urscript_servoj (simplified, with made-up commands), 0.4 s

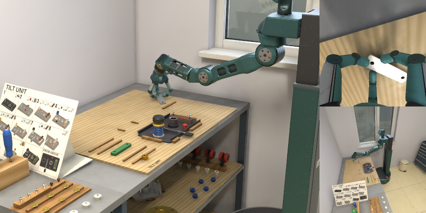R joints 4 58 46 -33 -67 -136, 725 -114 805, 11 -11 -99, -70 70 -16, 31, tips 0 -17 132, 23 13 136, -24 14 136. Torso joints 508. Base. Camera -613 2077 1629, 49 -81 -33, -85 -52 0
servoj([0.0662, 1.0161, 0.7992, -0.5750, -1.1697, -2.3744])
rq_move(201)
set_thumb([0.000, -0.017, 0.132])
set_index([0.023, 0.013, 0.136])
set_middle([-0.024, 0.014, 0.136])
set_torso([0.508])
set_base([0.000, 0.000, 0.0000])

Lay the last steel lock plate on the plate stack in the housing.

servoj([0.0659, 1.0169, 0.7972, -0.5755, -1.1690, -2.3735])
rq_move(227)
set_index([0.010, 0.005, 0.128])
set_middle([-0.010, 0.006, 0.128])
set_torso([0.535])
set_base([0.000, 0.000, -0.0003])
